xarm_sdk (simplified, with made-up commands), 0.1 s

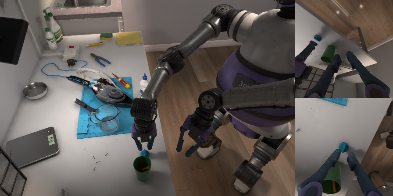R 640 -101 68, 0 1 -100, -84 53 0, 20. L 576 43 149, 42 -2 -91, -36 92 -19, 17. Camera 934 297 800, -45 -57 -69, -78 62 -1
right.set_servo_cartesian([639.8, -100.7, 67.9, 179.8, 0.2, -122.3])
right.set_gripper_position(170)
left.set_servo_cartesian([576.2, 42.8, 149.0, -168.4, 22.2, -154.4])
left.set_gripper_position(142)

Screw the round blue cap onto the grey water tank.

right.set_servo_cartesian([639.5, -101.1, 65.4, 179.7, 0.3, -122.4])
left.set_servo_cartesian([576.5, 42.7, 149.1, -168.5, 22.1, -154.4])
